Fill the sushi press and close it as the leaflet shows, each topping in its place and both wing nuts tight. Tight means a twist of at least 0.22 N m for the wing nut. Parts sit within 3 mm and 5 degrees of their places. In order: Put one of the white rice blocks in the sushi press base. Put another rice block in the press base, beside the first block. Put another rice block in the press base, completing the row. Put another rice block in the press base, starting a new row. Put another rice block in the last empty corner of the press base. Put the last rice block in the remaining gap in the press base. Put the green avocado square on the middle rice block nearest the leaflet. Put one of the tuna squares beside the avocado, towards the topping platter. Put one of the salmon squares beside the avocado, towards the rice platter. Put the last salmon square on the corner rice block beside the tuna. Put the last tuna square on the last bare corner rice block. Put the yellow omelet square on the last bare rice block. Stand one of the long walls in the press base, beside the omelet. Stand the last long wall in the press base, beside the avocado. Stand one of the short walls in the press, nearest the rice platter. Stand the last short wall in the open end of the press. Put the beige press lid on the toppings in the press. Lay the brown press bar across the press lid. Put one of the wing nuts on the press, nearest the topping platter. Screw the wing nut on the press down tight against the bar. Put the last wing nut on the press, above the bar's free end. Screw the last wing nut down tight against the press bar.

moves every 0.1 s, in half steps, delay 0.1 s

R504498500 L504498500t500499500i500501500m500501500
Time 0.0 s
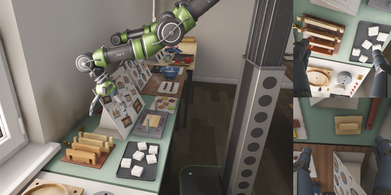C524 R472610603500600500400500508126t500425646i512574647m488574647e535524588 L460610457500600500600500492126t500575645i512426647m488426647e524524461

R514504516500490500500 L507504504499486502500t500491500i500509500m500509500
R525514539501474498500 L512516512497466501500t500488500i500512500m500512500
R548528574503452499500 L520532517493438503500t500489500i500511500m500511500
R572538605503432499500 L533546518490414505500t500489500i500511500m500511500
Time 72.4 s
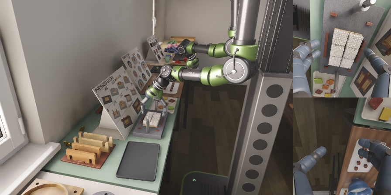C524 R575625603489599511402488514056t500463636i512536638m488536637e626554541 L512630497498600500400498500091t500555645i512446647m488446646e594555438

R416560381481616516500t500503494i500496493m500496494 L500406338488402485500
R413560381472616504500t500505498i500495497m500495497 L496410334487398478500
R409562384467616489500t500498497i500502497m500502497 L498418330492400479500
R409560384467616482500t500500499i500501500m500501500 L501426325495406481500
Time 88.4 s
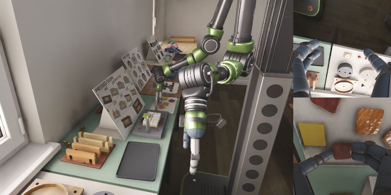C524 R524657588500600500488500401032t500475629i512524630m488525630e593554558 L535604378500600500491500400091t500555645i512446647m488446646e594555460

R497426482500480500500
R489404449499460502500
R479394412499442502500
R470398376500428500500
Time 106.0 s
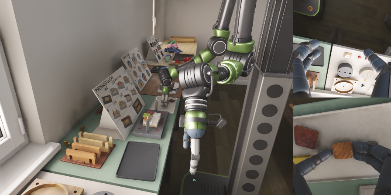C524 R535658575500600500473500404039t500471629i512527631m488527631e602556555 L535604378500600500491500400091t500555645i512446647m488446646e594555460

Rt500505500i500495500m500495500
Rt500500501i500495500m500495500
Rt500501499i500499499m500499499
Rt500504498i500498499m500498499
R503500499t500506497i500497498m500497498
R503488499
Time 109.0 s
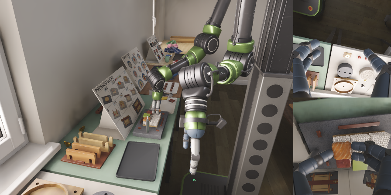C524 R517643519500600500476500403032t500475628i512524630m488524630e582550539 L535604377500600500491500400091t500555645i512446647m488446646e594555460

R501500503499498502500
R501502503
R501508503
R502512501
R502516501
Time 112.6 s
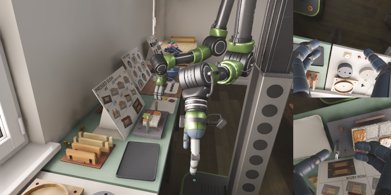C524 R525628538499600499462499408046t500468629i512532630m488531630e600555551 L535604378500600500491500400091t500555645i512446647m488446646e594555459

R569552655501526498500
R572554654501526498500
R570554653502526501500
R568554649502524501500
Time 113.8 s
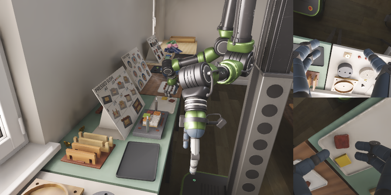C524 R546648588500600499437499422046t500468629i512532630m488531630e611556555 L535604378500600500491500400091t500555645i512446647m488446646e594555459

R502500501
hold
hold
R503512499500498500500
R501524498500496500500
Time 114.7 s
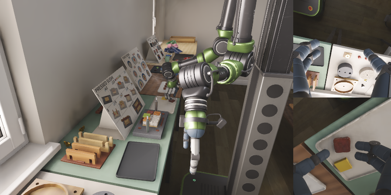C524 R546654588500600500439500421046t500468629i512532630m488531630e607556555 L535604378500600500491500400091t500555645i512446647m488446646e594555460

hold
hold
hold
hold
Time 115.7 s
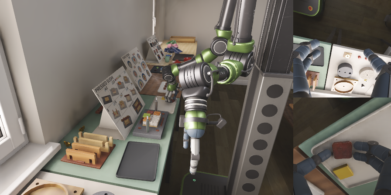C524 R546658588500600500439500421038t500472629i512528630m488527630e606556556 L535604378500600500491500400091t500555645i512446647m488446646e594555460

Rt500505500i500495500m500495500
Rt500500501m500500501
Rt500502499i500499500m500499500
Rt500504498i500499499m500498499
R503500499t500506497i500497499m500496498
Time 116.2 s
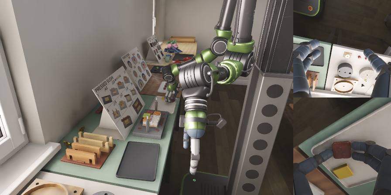C524 R546658588500600500439500421034t500474629i512525631m488525631e606556556 L535604378500600500491500400091t500555645i512446647m488446646e594555460

R501488498
R501474498500502500500t500506498i500496499m500495499
R496452491500514500500
R493432477500532500500i500495498
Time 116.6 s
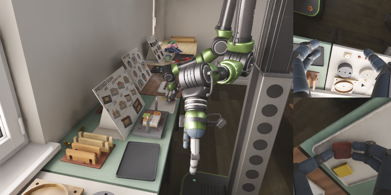C524 R546655587500600500437500422032t500476629i512525630m488525631e608556555 L535604378500600500491500400091t500555645i512446647m488446646e594555460

R482422449500556500500m500495498
R470420418499578502500
R461426392496592514500
R457434375492600525500
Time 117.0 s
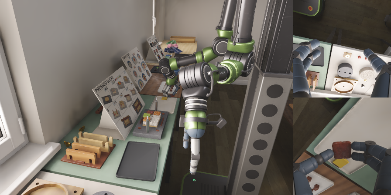C524 R541643577497600500413497450032t500475629i512525630m488524630e608556555 L535604378500600500491500400091t500555645i512446647m488446646e594555460

R456440365489602529500
R454444360484606526500
R449446357483606513500
R449446354481608500500
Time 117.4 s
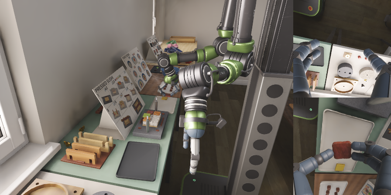C524 R533634555482598501402482505032t500475629i512525630m488524630e610556555 L535604378500600500491500400091t500555645i512446647m488446646e594555460

R444446353482608487500
R443446352483610478500
R444446351485610475500
R445448352488610474500
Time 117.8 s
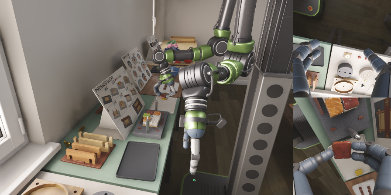C524 R524626532491600502421491560032t500475629i512525630m488524630e600555553 L535604378500600500491500400091t500555645i512446647m488446646e594555459

R449454354490610482500
R452466360492610490500
R458496373493608496500
R463530391494604499500
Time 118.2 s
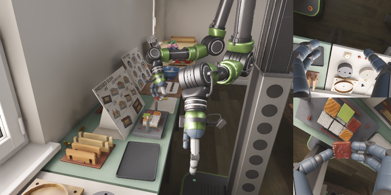C524 R516620510500600502468498595032t500475629i512525630m488524630e593554549 L535604377500600500491500400091t500555645i512446647m488446646e594555460

R474574423495592501500
R484606453496578502500
R492610479498558503500
R498594492498542503500
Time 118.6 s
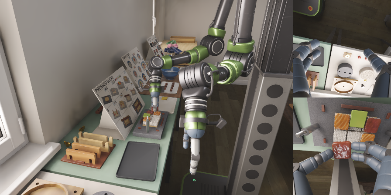C524 R513634500501600501512499599032t500475629i512525630m488524630e592554547 L535604377500600500491500400091t500555645i512446647m488446646e594555459

R501564498
R502538501
R502518501499506502500
hold
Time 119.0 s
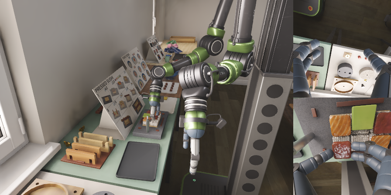C524 R512642500500600500523500597032t500475629i512525630m488524630e591553546 L535604378500600500491500400091t500555645i512446647m488446646e594555460

hold
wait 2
R502500504
R502504504
R502508504
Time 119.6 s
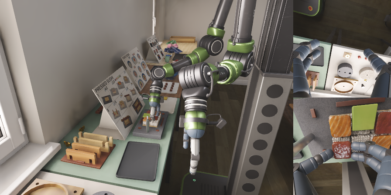C524 R512643500500600500523500597032t500475629i512525630m488524630e591553546 L535604378500600500491500400091t500555645i512446647m488446646e594555460

R502512501
R502516501
R502516501
R502512501
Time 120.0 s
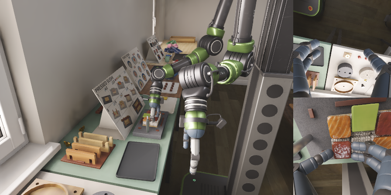C524 R512645500500600500523500597032t500475629i512525630m488524630e589553546 L535604378500600500491500400091t500555645i512446647m488446646e594555460

hold
hold
hold
hold
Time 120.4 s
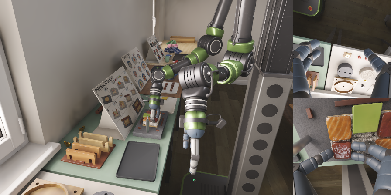C524 R512646500500600500523500597032t500475629i512525630m488524630e589553546 L535604378500600500491500400091t500555645i512446647m488446646e594555460

Rt500502499i500498499m500498499
Rt500501500i500499500m500499500
Rt500498500i500502500m500502500
Rt500497500i500503500m500503500
Rt500496500i500504500m500504500
Rt500494500i500505500m500505500
hold
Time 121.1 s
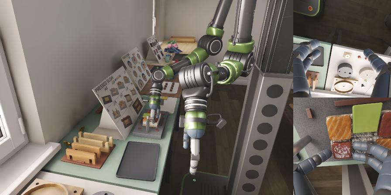C524 R512646500500600500523500597041t500470629i512529630m488529630e589553546 L535604378500600500491500400091t500555645i512446647m488446646e594555460

Rt500497500
hold
Rm500501500
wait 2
R502492501
R502482501
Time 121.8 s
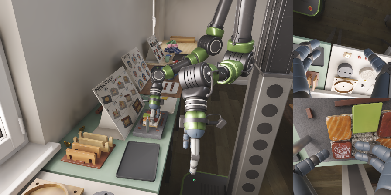C524 R512646500500600500523500597046t500468629i512531630m488531630e589553546 L535604378500600500491500400091t500555645i512446647m488446646e594555460

R502462501500504500500
R503440502500508500500
R503408502502516501500
R504374505500524500500
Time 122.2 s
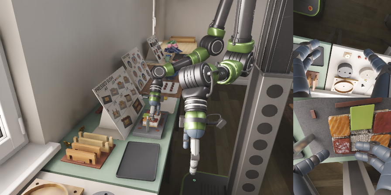C524 R512638500500600500527500596046t500468629i512531630m488531630e593554547 L535604377500600500491500400091t500555645i512446647m488446646e594555460

R508366529500538500500
R518382570500554500500
R529426614500566500500
R537476647500572500500
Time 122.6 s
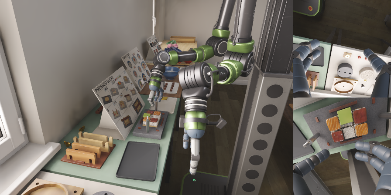C524 R514619508500600500550500587046t500468629i512531630m488531630e604556552 L535604377500600500491500400091t500555645i512446647m488446646e594555460

R540518665500572500500
R543542671500570500500
R544554674502570501500
R544558674503570499500
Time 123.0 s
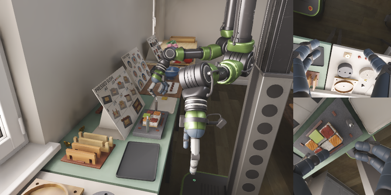C524 R520623534500600499579501561046t500468629i512531630m488531630e619556555 L535604378500600500491500400091t500555645i512446647m488446646e594555459

R544558674503570499500
R544558674503570499500
R545560675503570499500
R544558677503570499500
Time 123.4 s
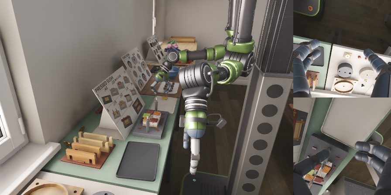C524 R526632562500600499596500527046t500468629i512531630m488531630e625555552 L535604378500600500491500400091t500555645i512446647m488446646e594555459

R545560673503570499500
R543560667503568499500
R537560647503560499500
R531558615504550500500
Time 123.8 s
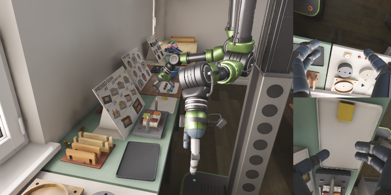C524 R532641588500600498600500491046t500468629i512531630m488531630e621555549 L535604378500600500491500400091t500555645i512446647m488446646e594555459

R521548576504534500500
R513534543503520499500
hold
R505510508
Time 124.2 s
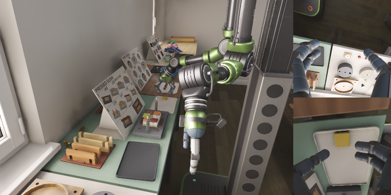C524 R534648598500600499597500476046t500468629i512531630m488531630e617556551 L535604378500600500491500400091t500555645i512446647m488446646e594555460

hold
hold
hold
R499512497502502501500
R499526495
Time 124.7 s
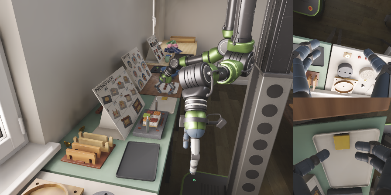C524 R534648598500600500597500475046t500468629i512531630m488531630e617556551 L535604378500600500491500400091t500555645i512446647m488446646e594555460

R500538493
R500544496500502500500
R502542497
R503536499
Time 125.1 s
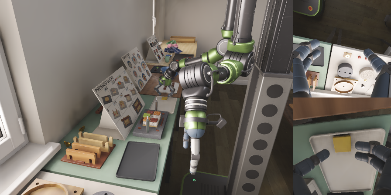C524 R534654597500600500597500474046t500468629i512531630m488531630e614556553 L535604378500600500491500400091t500555645i512446647m488446646e594555460

R503524499
hold
hold
hold
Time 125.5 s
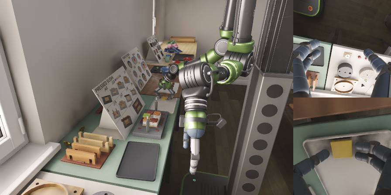C524 R534658597500600500597500474046t500468629i512531630m488531630e613556554 L535604378500600500491500400091t500555645i512446647m488446646e594555460

hold
Rt500505500i500495500m500495500
hold
Rm500495500
Rt500505500i500495500m500495500
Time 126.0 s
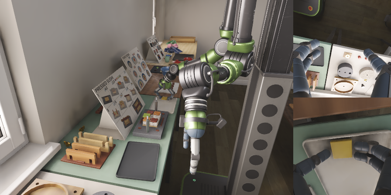C524 R534658597500600500597500474039t500471629i512528630m488528630e613556554 L535604378500600500491500400091t500555645i512446647m488446646e594555460

Ri500495500m500495500
Rt500500501m500498500
Rt500501499i500500499
Rt500504498i500499499m500498499
Rt500506497i500497498m500497498
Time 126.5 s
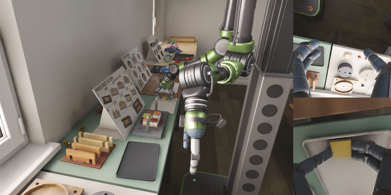C524 R534658597500600500597500474035t500473629i512525630m488525631e613556553 L535604378500600500491500400091t500555645i512446647m488446646e594555460

Ri500497499
R500492500i500496499m500496498
R500482500t500505499m500496499
R501468498500490500500
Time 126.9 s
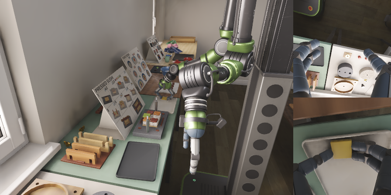C524 R534658597500600500597500474033t500475628i512525630m488524630e613556553 L535604378500600500491500400091t500555645i512446647m488446646e594555460

R501456494500470500500
R499446486500444500500
R495442474500420500500
R491444462499402502500
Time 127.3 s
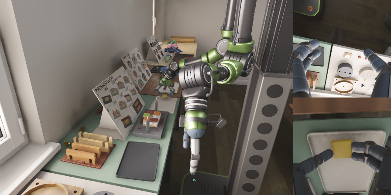C524 R534651596500600501600500492032t500475629i512525630m488524630e616556552 L535604378500600500491500400091t500555645i512446647m488446646e594555460

R490450452499392502500
R489456444499386502500
R488462439497384501500
R487468436497384501500
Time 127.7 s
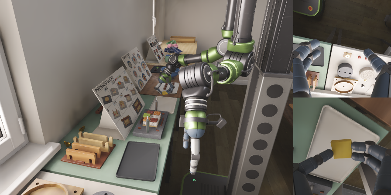C524 R533644588500600501588499548032t500475629i512524630m488524630e615556552 L535604378500600500491500400091t500555645i512446647m488446646e594555460

R487472433498384499500
R487474433498384499500
R488476432498384499500
R490476433498384499500
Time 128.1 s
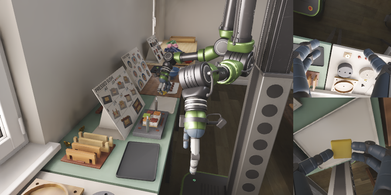C524 R530639578499600501541499591032t500475629i512524630m488524630e610556555 L535604378500600500491500400091t500555645i512446647m488446646e594555460

R490476433499384497500
R490474433499384497500
R490474433500384500500
R490476433504384505500
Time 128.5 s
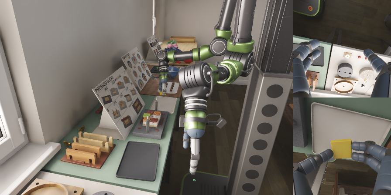C524 R528635567499600501479499598032t500475629i512524630m488524630e603556557 L535604378500600500491500400091t500555645i512446647m488446646e594555460

R490476433509384512500
R491476431511384521500
R493476430512384526500
R493476430514386527500
